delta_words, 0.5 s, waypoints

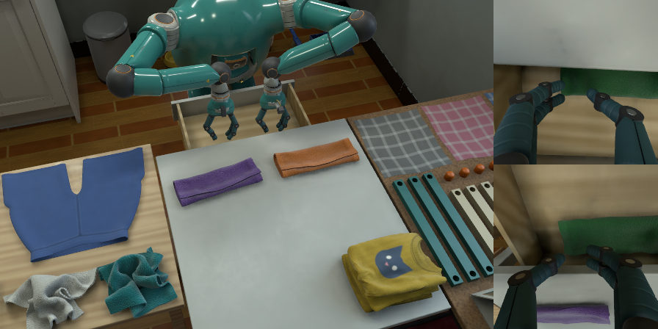R -58 1212 1063, 2 97 -23, 96 5 27, 32, tips 0 -25 145, 12 24 147, -12 24 147. L 122 1231 1120, 6 98 -21, -96 0 -27, 32, tips 0 25 145, 12 -24 147, -12 -24 147. Base. Camera 1993, 2 79 61, 100 -2 0

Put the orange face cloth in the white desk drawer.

R right 29 up 41 away 1 tipaway 4 tipright 2 open 1t500500500i500500500m500500500 L right 40 up 57 away 2 tipaway 3 tipleft 1 open 1t500500500i500500500m500500500
